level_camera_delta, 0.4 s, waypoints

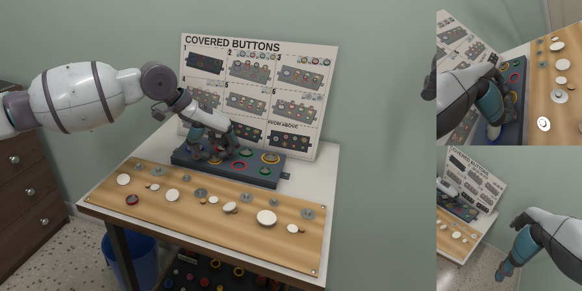R 272 160 307, 0 100 0, 34 0 94, 119, tips 21 -14 152, 30 130 154, 6 130 155. L -12 465 637, 5 100 1, -99 5 -11, 11, tips 24 -35 133, 26 -77 136, 9 -55 79. Camera 486, 0 55 83, 100 1 0

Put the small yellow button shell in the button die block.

R500500500 L498490498499499500501t500501500i500499500m500501501
